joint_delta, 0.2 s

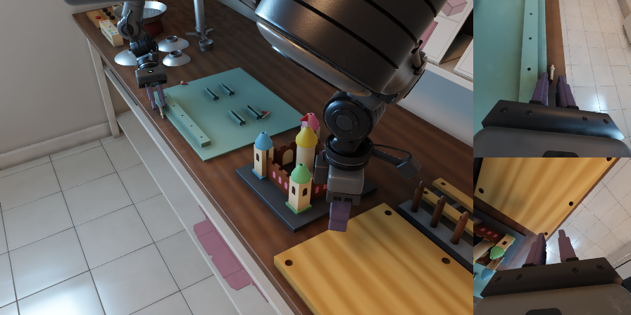R joints 83 69 -122 123 -58 -22 -20, 300 -340 221, 0 0 -100, -38 -93 0, 27. L joints 3 63 -118 61 43 41 -149, -7 438 27, 12 -71 -70, -99 -16 0, 20. Torso joints 706. Base. Camera 67 -816 748, 11 78 -61, 98 -17 -4

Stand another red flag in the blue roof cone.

L500500500500500500500480 B500500500
